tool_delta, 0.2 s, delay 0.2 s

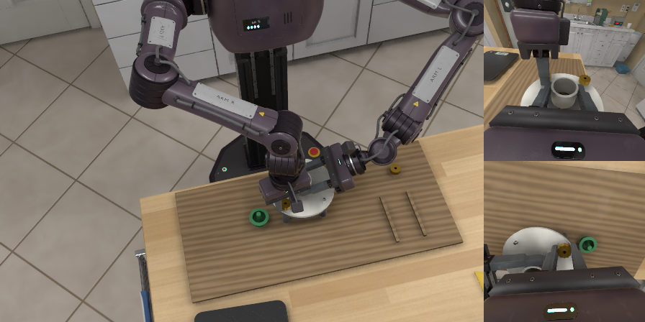R 3 1263 653, 0 100 0, -93 0 -36, 25. L 44 1253 709, -93 34 -16, -17 0 99, 49. Base. Camera 1366, -7 85 52, 100 8 0

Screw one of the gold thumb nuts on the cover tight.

R499500500500500609475 L500500499501500500490 B500500500
